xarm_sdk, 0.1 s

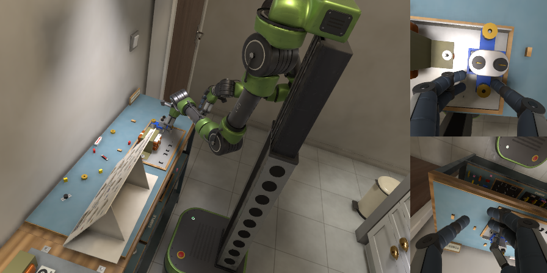R 289 -262 143, 34 0 -94, -38 91 -14, 29, tips 0 -24 145, 12 22 146, -12 22 147. L 416 -127 79, 22 1 -97, 0 -100 -1, 41, tips 0 29 146, 12 -28 146, -12 -28 147. Base. Camera 135 1051 1021, 6 -78 -62, -95 -23 21
right.set_servo_cartesian([288.6, -262.0, 142.6, -171.5, 18.1, -154.9])
right.set_gripper_position(193)
right.move_thumb(0.0, -23.5, 145.1)
right.move_index(11.5, 22.2, 146.5)
right.move_middle(-11.5, 22.2, 146.5)
left.set_servo_cartesian([415.7, -127.5, 79.5, -179.6, -12.9, -0.3])
left.set_gripper_position(274)
left.move_thumb(0.0, 29.4, 145.6)
left.move_index(11.5, -28.4, 146.4)
left.move_middle(-11.5, -28.4, 146.9)
base.move(0.0, 0.0, 0.0)

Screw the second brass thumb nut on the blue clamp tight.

right.set_servo_cartesian([288.9, -261.9, 142.5, -171.4, 18.1, -154.9])
right.set_gripper_position(195)
right.move_thumb(0.0, -23.6, 145.0)
right.move_index(11.5, 22.8, 147.3)
right.move_middle(-11.5, 22.8, 147.3)
left.set_servo_cartesian([415.0, -128.2, 79.1, -180.0, -12.3, 1.6])
left.set_gripper_position(259)
left.move_thumb(0.0, 26.7, 145.6)
left.move_index(11.5, -25.8, 146.4)
left.move_middle(-11.5, -25.3, 146.9)
